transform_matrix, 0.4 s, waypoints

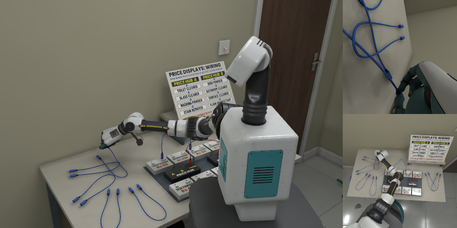R 506 -642 50, 37 -52 -77, 82 58 0, 1, tips 18 34 106, 19 58 108, 6 44 64, -10 41 57, -22 41 51. Base. Camera 298 799 899, -7 -90 -42, -100 7 2
matrix: -0.444 0.817 0.368 0.506 0.626 0.577 -0.525 -0.642 -0.641 -0.002 -0.767 0.050; gripper: 0.001; thumb: 0.018 0.034 0.106; index: 0.019 0.058 0.108; middle: 0.006 0.044 0.064; ring: -0.010 0.041 0.057; little: -0.022 0.041 0.051
base: 0.000 0.000 0.000

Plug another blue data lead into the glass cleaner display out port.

matrix: -0.455 0.812 0.367 0.507 0.615 0.584 -0.529 -0.640 -0.644 -0.015 -0.765 0.056; gripper: 0.000; thumb: 0.018 0.040 0.104; index: 0.019 0.052 0.104; middle: 0.006 0.045 0.063; ring: -0.010 0.043 0.056; little: -0.021 0.042 0.051
